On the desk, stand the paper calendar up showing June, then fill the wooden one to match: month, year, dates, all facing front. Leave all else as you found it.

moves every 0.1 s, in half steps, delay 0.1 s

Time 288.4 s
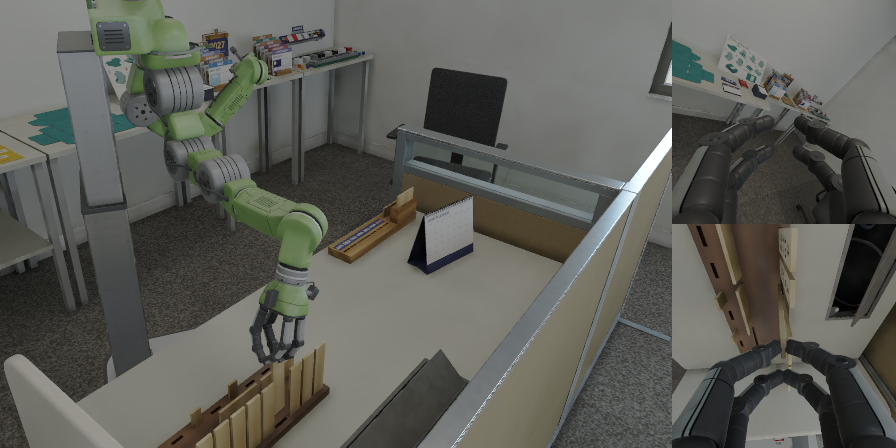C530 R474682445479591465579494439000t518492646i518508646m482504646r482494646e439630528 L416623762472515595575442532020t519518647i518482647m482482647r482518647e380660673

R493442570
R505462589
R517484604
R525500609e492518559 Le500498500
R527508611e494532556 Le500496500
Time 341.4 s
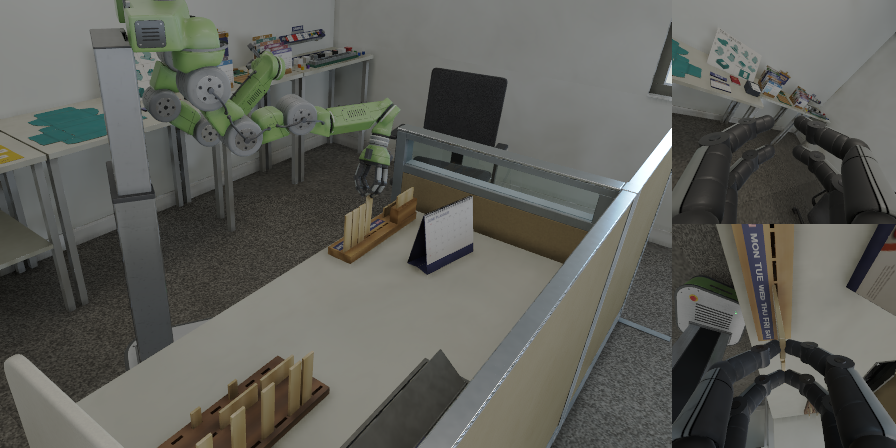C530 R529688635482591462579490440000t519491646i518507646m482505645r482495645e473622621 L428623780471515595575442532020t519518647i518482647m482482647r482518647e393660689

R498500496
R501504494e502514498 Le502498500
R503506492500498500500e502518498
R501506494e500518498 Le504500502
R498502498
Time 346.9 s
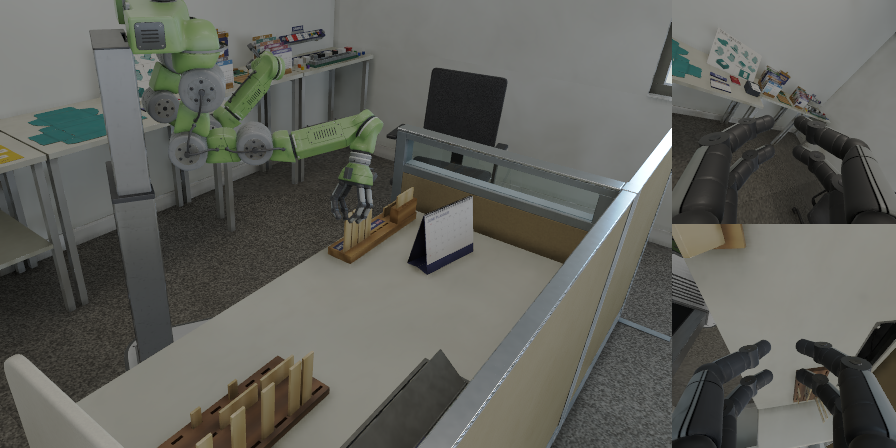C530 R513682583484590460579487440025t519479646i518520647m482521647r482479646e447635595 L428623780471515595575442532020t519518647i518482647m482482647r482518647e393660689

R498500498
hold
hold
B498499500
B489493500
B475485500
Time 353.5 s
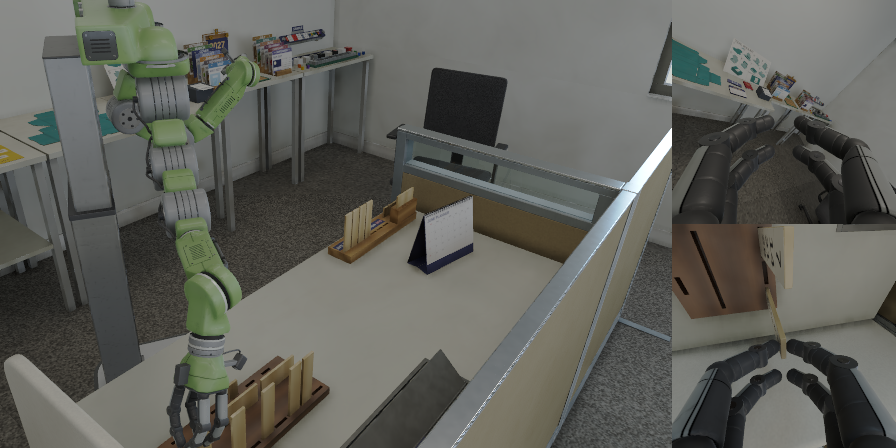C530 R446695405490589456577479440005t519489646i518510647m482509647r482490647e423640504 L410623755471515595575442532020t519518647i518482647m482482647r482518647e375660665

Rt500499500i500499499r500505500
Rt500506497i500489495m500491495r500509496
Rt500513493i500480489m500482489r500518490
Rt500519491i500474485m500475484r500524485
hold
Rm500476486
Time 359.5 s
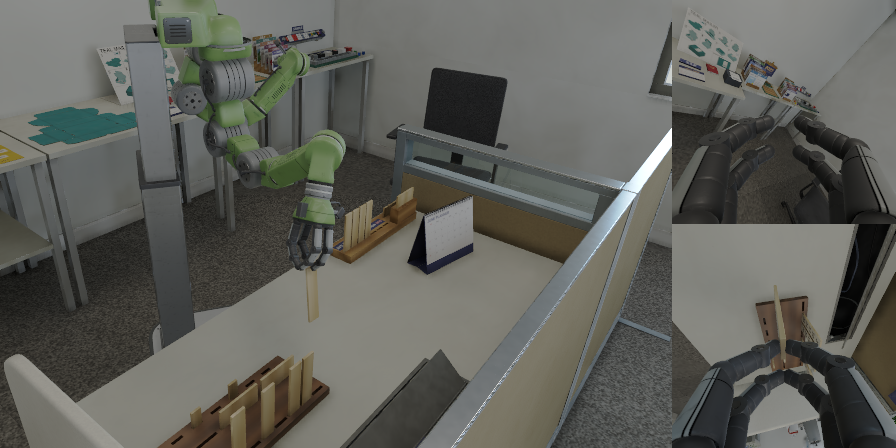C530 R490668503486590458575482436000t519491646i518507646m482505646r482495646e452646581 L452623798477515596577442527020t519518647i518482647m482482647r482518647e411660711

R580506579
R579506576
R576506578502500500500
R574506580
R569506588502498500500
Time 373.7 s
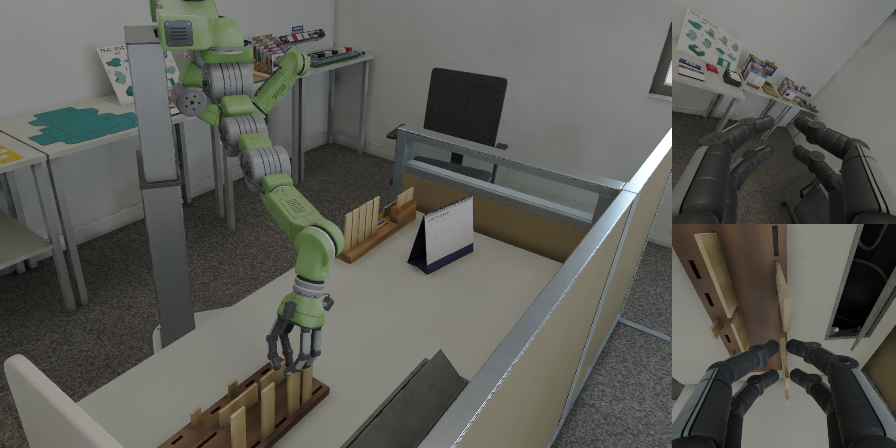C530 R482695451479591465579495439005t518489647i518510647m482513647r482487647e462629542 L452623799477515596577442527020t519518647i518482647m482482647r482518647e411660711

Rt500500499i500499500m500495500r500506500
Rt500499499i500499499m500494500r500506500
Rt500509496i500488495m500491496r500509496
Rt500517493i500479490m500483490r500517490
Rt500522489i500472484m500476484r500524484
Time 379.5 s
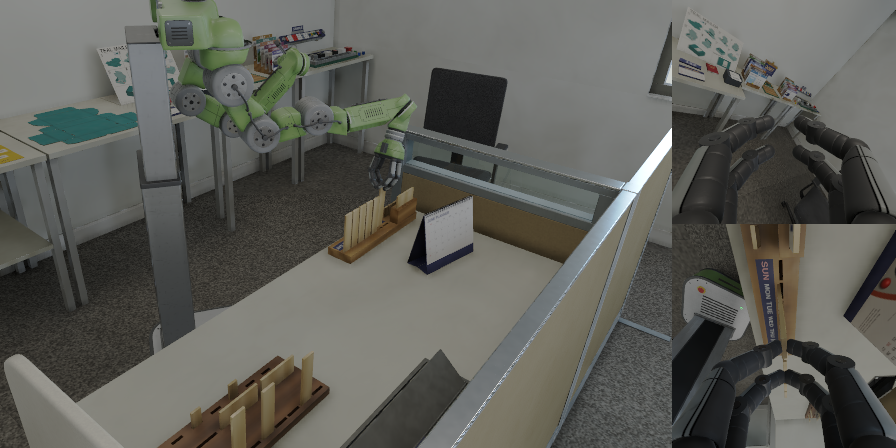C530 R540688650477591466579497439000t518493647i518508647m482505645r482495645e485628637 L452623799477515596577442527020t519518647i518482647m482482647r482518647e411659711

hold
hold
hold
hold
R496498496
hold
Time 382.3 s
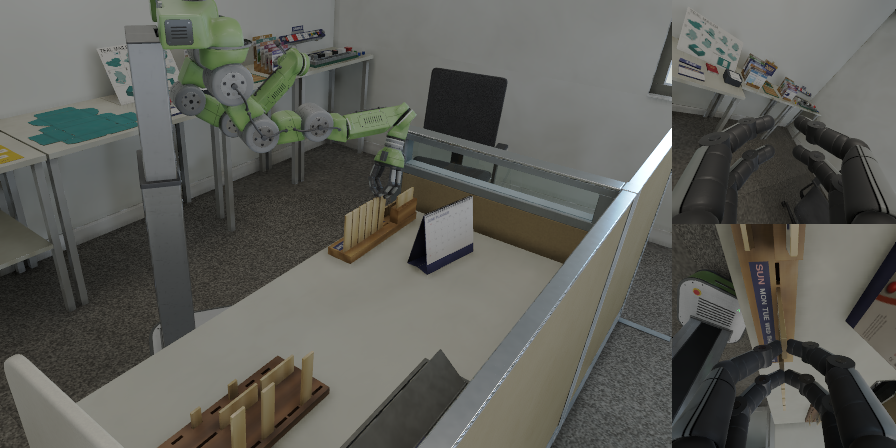C530 R541694649478591465579496439000t518493647i518508647m482505645r482495645e485633637 L452623799477515596577442527020t519518647i518482647m482482647r482518647e411659711

R498498498
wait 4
Rt500510496i500483492m500487494r500513494
Rt500501500i500498500m500499500r500501500
Rt500499500i500501500m500502500r500498500
Rt500499500i500501500m500503500r500497500
Rt500498499i500501499m500503499r500497499
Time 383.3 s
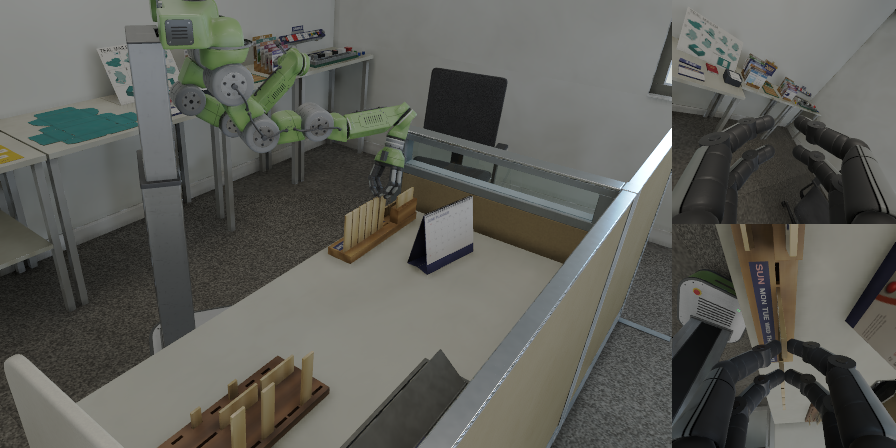C530 R541694649478591465579496439004t518491647i518510648m482507646r482493646e485632637 L452623799477515596577442527020t519518647i518482647m482482647r482518647e411659710

Rt500498499i500502499
Rt500492499i500508499m500508500r500492500
Rt500489500i500511500m500511501r500488501
Rt500491500i500509500m500510501r500489501
Rm500506501
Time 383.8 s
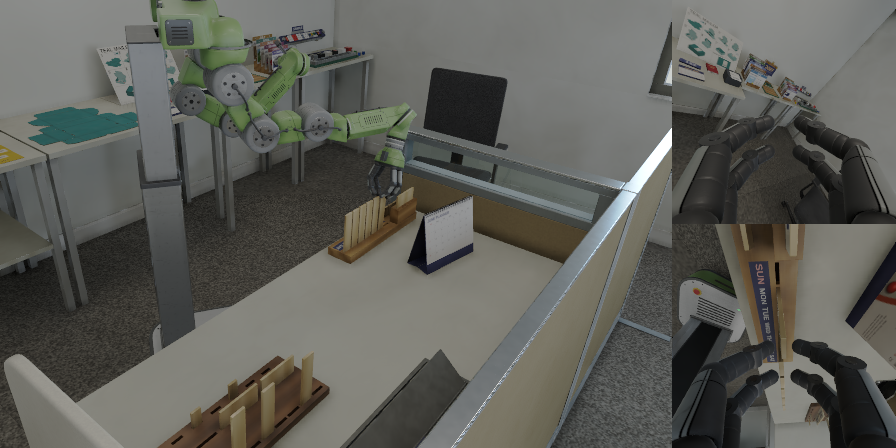C530 R541694649478591465579496439021t518481646i518518647m482517646r482484646e485632637 L452623799477515596577442527020t519518647i518482647m482482647r482518647e411659711

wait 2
Rm500501500
hold
R496494500
R496484500i500499500
R498474498
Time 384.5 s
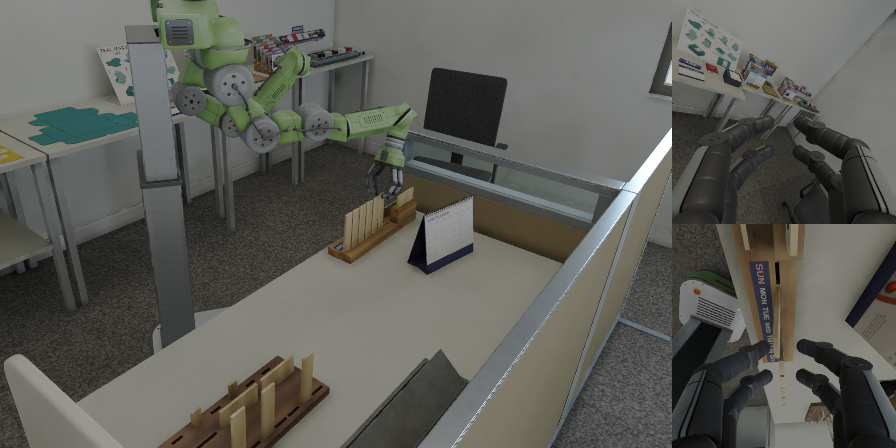C530 R541694649478591465579496439027t518479646i518522647m482521646r482479646e485632637 L452623799477515596577442527020t519518647i518482647m482482647r482518647e411659710

R498464498
R494462479e497486490
R488470438
R482482400
R480492383498500498500
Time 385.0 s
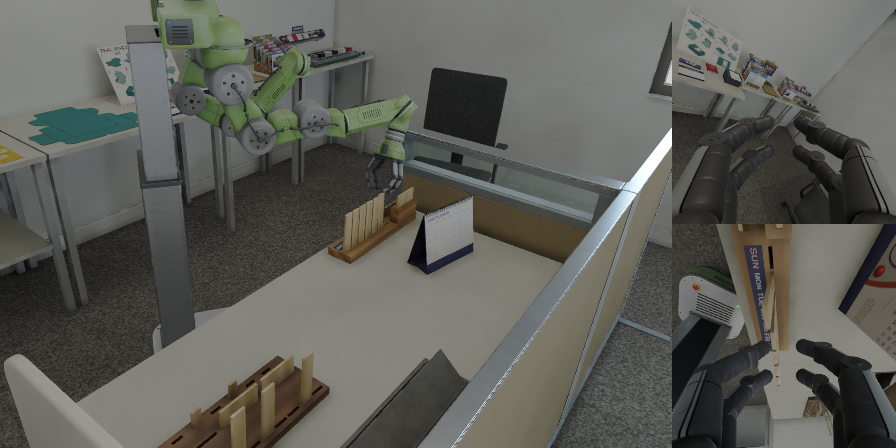C530 R540686641478591465579496439026t518479646i518521647m482521646r482479646e483629634 L452623799477515596577442527020t519518647i518482647m482482647r482518647e411659710

R480498381
R480502381
R480502383496500500500e469516453
R480502383e468514455
R480500383496500498500
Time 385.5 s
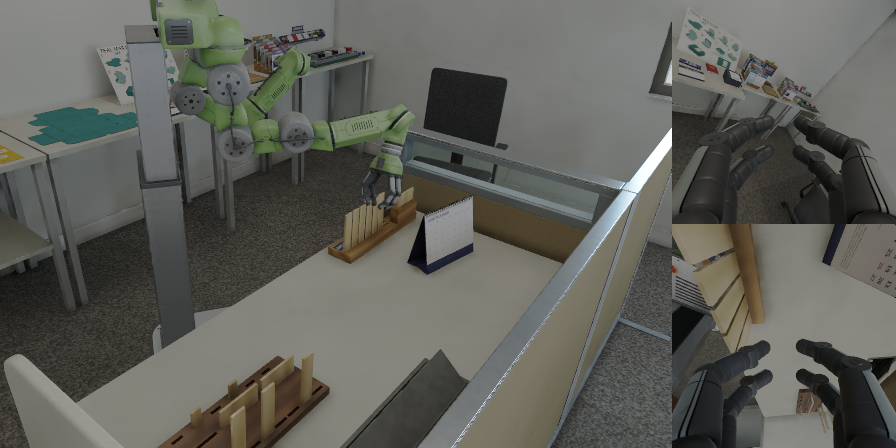C530 R535686611480591464579494439026t518479646i518521647m482521646r482479646e473634620 L452623799477515596577442527020t519518647i518482647m482482647r482518647e410659710

R478500383
R478500383498500498500
R478500385
R476500385496500498500e483522466
R473500387
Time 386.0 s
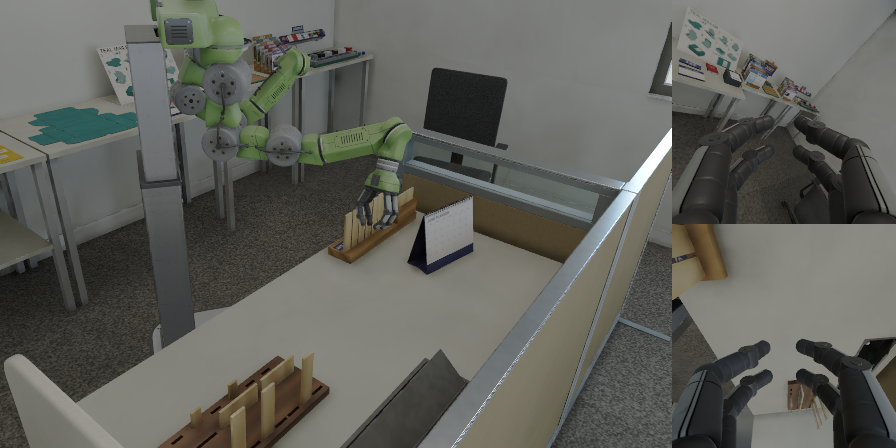C530 R530686580481591464579492439026t518479646i518521647m482521646r482479646e466640609 L452623799477515596577442527020t519518647i518482647m482482647r482518647e410659710

R471500388496500498500
R467500388496500498500
R465500386496500498500
R463500388
R463500390496500498500
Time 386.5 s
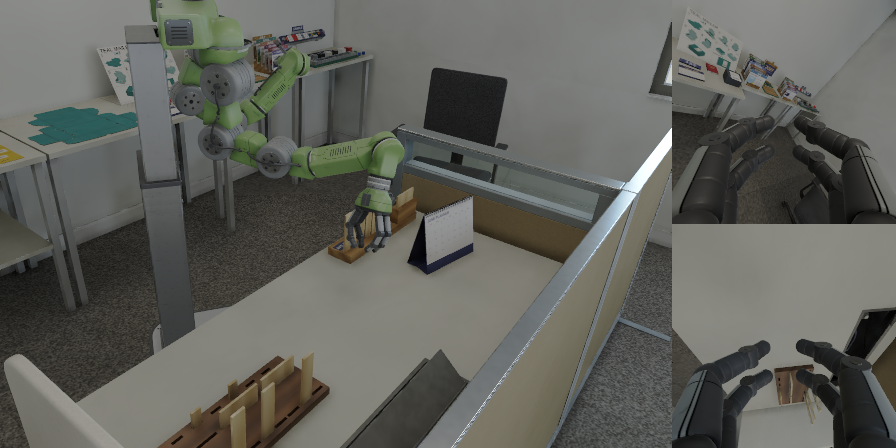C530 R523687551483591462579490439026t518479646i518521647m482521646r482479646e462646600 L452623799477515596577442527020t519518647i518482647m482482647r482518647e411659711

R461500391
R457500391496500498500
R457498391496500496500
R455498393
R450498394
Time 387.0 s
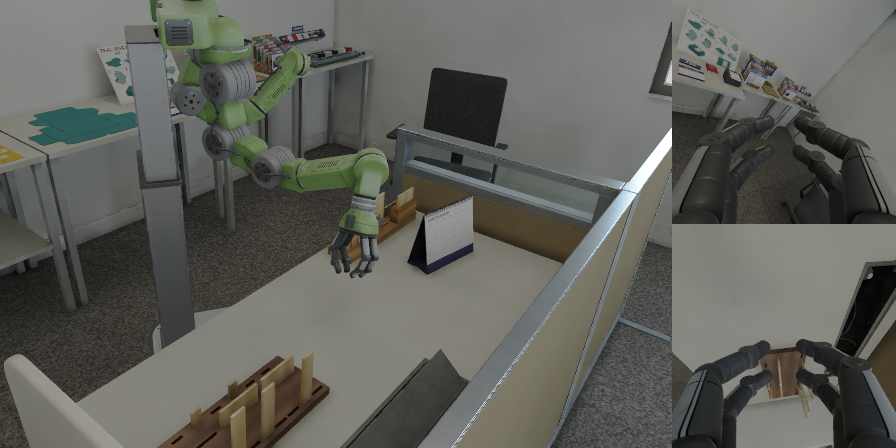C530 R513687522485591461578487439026t518479646i518521647m482521646r482479646e460649590 L452623799477515596577442527020t519518647i518482647m482482647r482518647e411659711

R448500396496500498500
R448500396
R448500396496500498500
R446500396496500496500
R444500398
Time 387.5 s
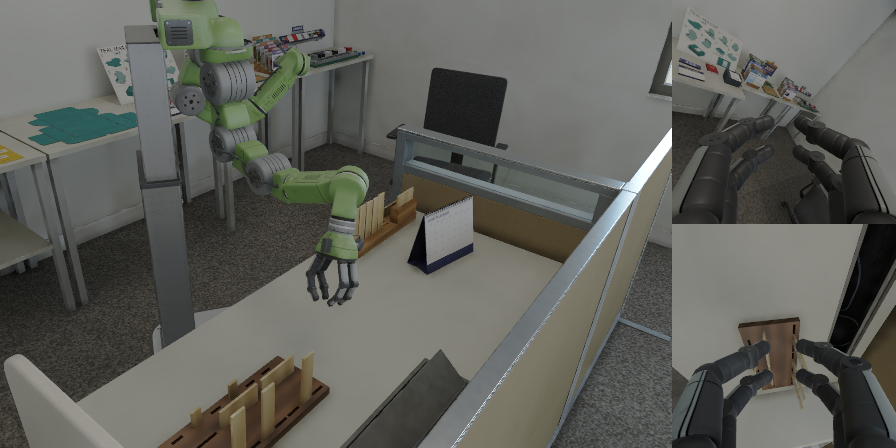C530 R499687494486590460578485439026t518479646i518521647m482521646r482479646e459649577 L452623799477515596577442527020t519518647i518482647m482482647r482518647e411659711

R444498398
R446498398496498498500
R446498398
R446500398496500496500
R446498398
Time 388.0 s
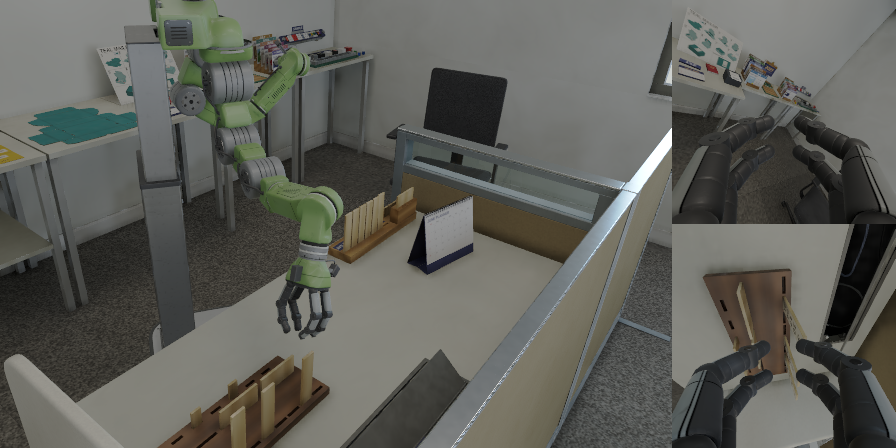C530 R485688467487590458578483440026t518479646i518521647m482521646r482479646e457644562 L452623798477515596577442527020t519518647i518482647m482482647r482518647e411659711

R446498398496500496500
R448498398
R453502409
R461510426496500498500
R473514449
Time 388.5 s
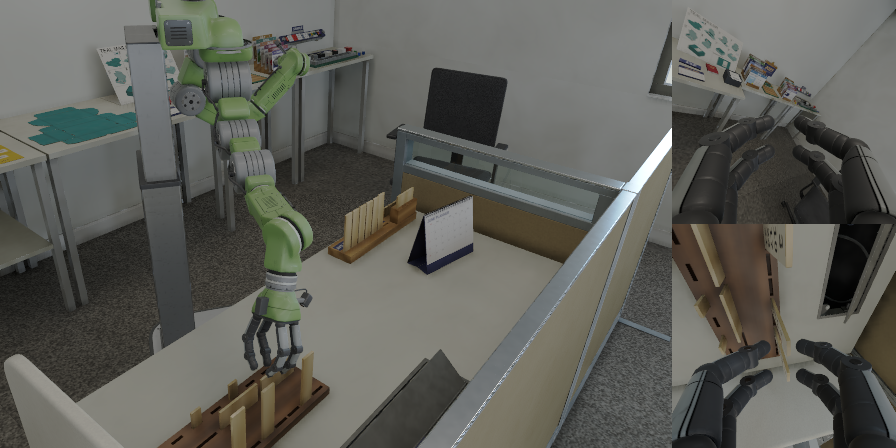C530 R472689441489590457578481440026t518479646i518521647m482521646r482479646e454632543 L452623798477515596577442527020t519518647i518482647m482482647r482518647e411659711

R485510472
R495502487
hold
hold
hold
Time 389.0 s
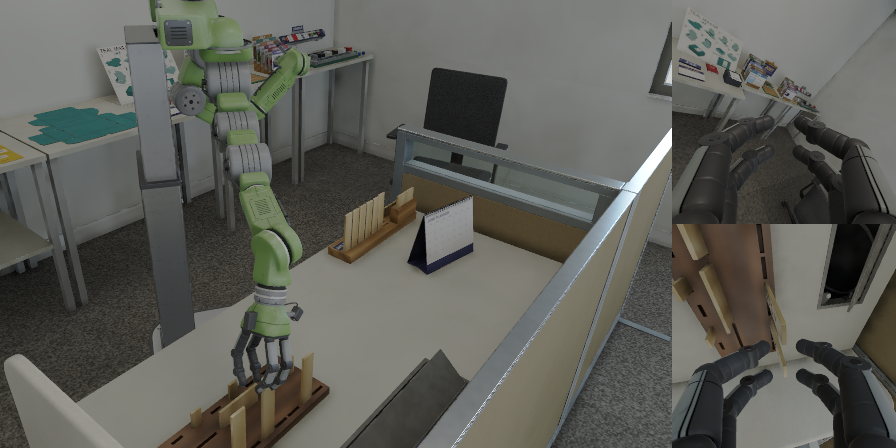C530 R469691435490589456577480440026t518479646i518521647m482521646r482479646e452625536 L452623799477515596577442527020t519518647i518482647m482482647r482518647e411659711

hold
hold
hold
R499498506
hold
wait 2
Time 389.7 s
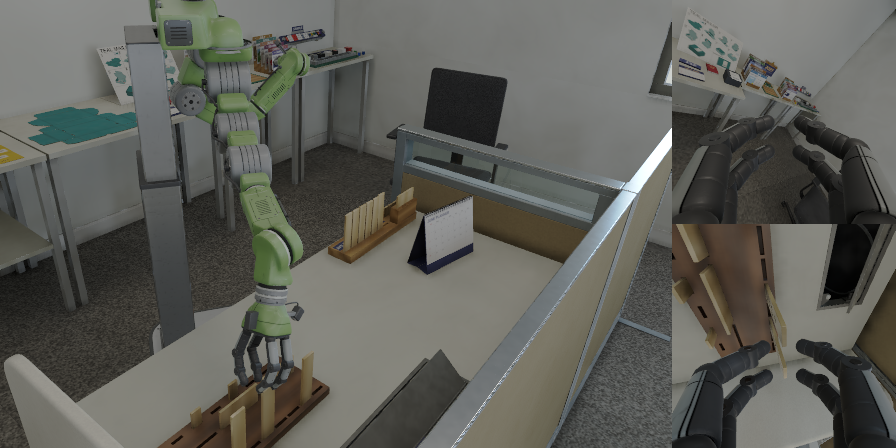C530 R470691436490589456577479440026t518479646i518521647m482521646r482479646e452626536 L452623798477515596577442527020t519518647i518482647m482482647r482518647e411659711

R498506504t500501500i500498500m500499500r500501500
R498514504t500504500i500495500m500495500r500505500
R498518504i500495500
R498516502t500504500i500495500m500495500r500505500
R498510502t500504500i500495500m500495500r500505500
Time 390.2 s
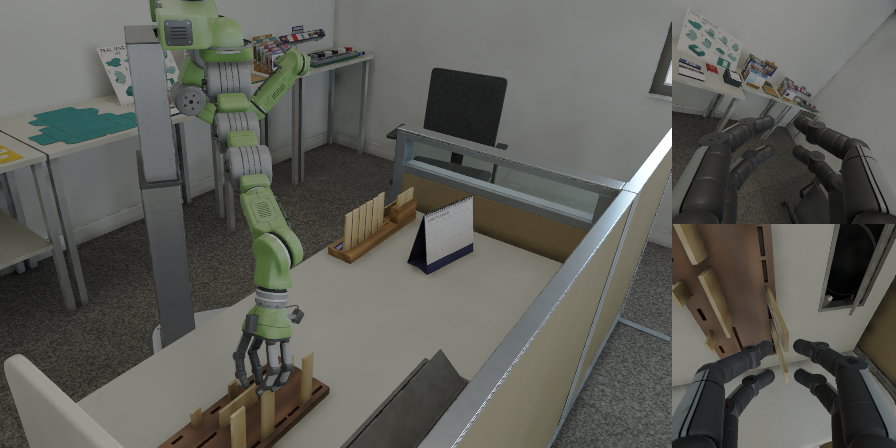C530 R470694436490589456577480440019t518482646i518517647m482518646r482482646e453626536 L452623798477515596577442527020t519518647i518482647m482482647r482518647e411659711

R498502502t500504500i500495500m500495500r500505500
Rt500504500i500495500m500495500r500505500
Rt500504500i500495500m500495500r500505500
Rt500504500i500495500m500495500r500505500
Rt500504500i500494500m500495500r500505500
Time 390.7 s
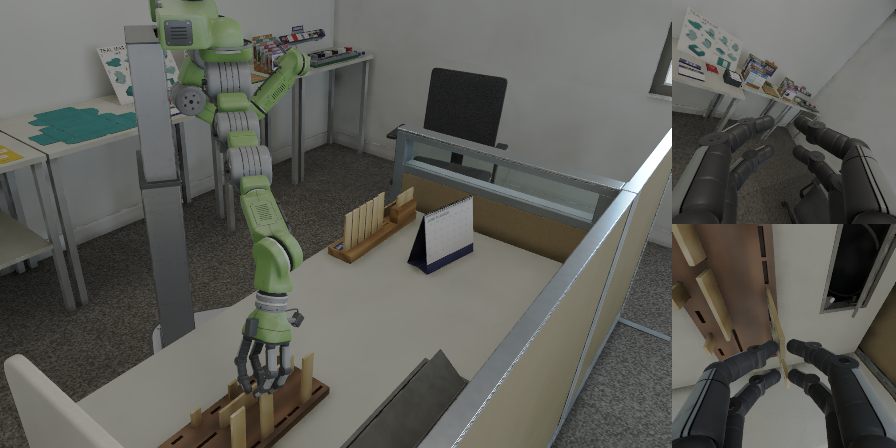C530 R470695436490589456577479440007t518488646i518510647m482511647r482489647e453627536 L452623798477515596577442527020t519518647i518482647m482482647r482518647e411659711

Rt501500500i500499499m500495500r500505500
Rt500503499i500494497m500496498r500504498
Rt500510495i500484492m500487493r500513493
Rt500517492i500476487m500478487r500522487
R498496502t500518491i500474485m500477486r500523486
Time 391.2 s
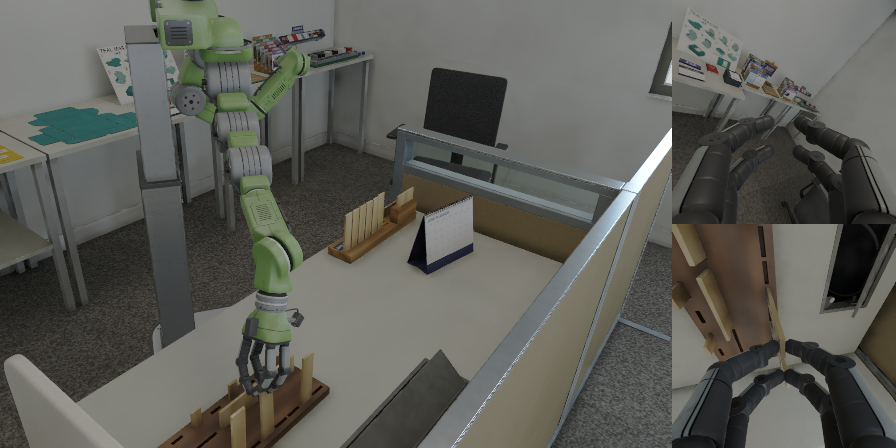C530 R470695436490589456577480440001t518490646i518507646m482506646r482494646e453627536 L452623798477515596577442527020t519518647i518482647m482482647r482518647e411659711

R498490502
R498482502
R498476502
R497468506
R489462529e489538527
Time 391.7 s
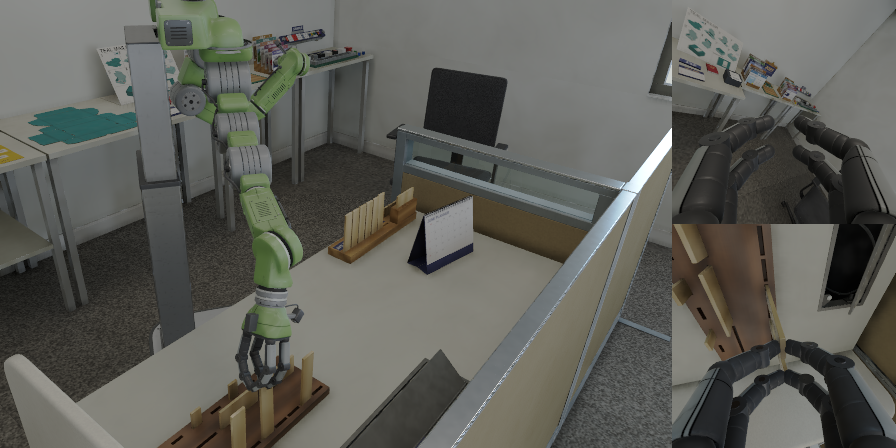C530 R470692436490589456577479440000t518491646i518507646m482505645r482495645e452626536 L452623798477515596577442527020t519518647i518482647m482482647r482518647e411659711

R482456556
R500464582
R528476595502500500500
R550490602
R560496601502500502500
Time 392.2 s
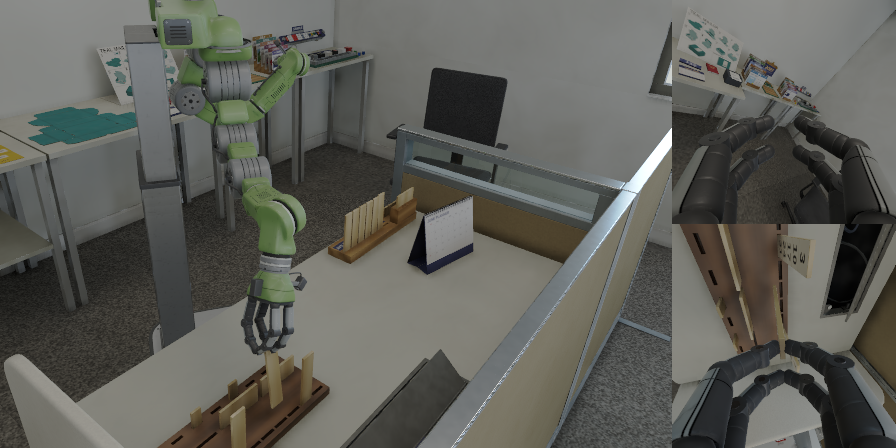C530 R472683453490589456578479440000t518490646i518507646m482505645r482495645e451639550 L452623799477515596577442527020t519518647i518482647m482482647r482518647e411659711

R562500601
R562498601504500502500
R560498601
R562498599
R562498601
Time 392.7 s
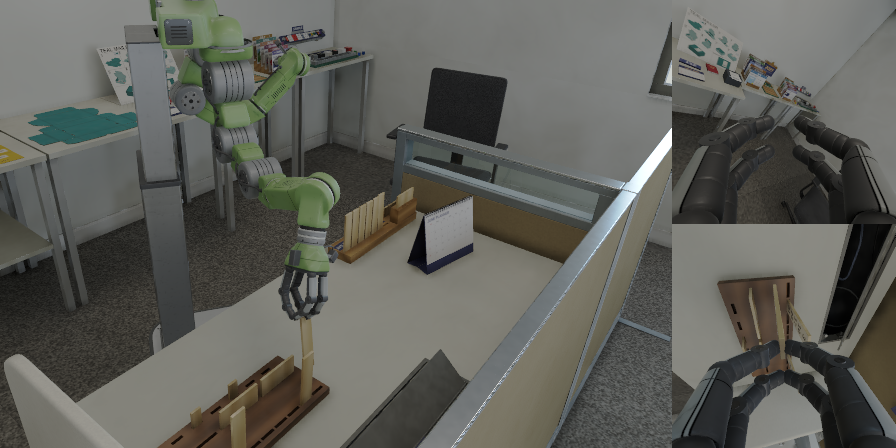C530 R488683479489590457578481440000t518490646i518507646m482505645r482495645e455647567 L452623798477515596577442527020t519518647i518482647m482482647r482518647e411659711

R562498601502502502500
R562498601
R562498601i500476487
R560498601504500500500
R558498602
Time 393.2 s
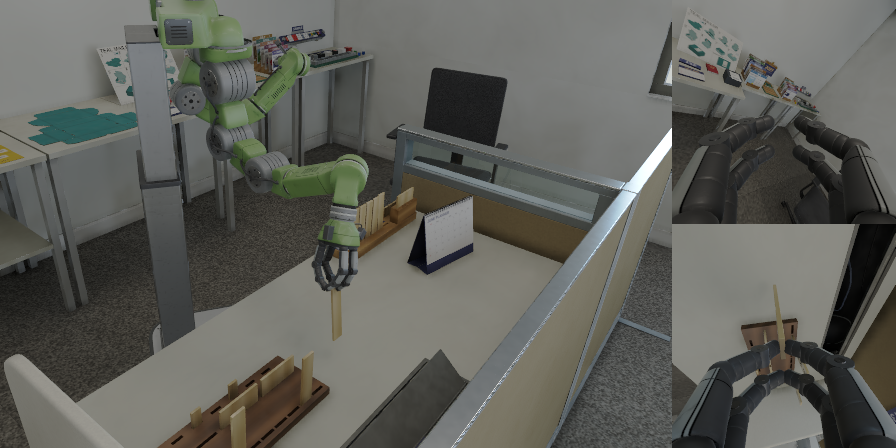C530 R504683505488589457578482440000t518490646i518507646m482505645r482495645e458649581 L452623799477515596577442527020t519518647i518482647m482482647r482518647e411659710

R558498604504500502500
R555500606
R554498606
R552498606502500500500
R549498608
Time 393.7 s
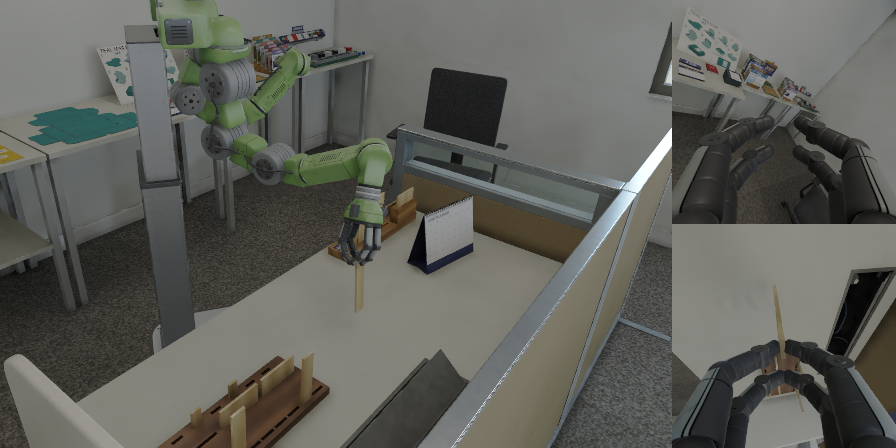C530 R518682531487590458578484440000t518490646i518507646m482505645r482495645e461647592 L452623799477515596577442527020t519518647i518482647m482482647r482518647e411659710

R545498609
R543498609504500502500
R541498609
R539498611
R535498612
